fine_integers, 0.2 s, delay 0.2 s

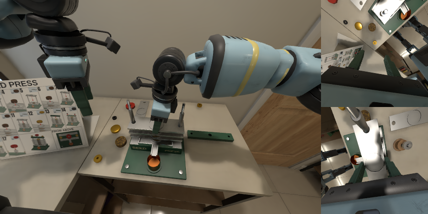R 446 42 149, 0 17 -99, 100 -1 0, 57. L 398 217 271, -7 12 -99, -87 -49 0, 58. Base. Head 5 42. Camera 200 7 450, 74 7 -67, 9 -100 0
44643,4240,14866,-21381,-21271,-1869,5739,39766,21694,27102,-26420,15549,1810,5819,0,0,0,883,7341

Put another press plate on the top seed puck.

44643,4240,14766,-21384,-21263,-1867,6839,40261,21632,24698,-26331,15819,1719,6419,-14,-3,0,882,7337
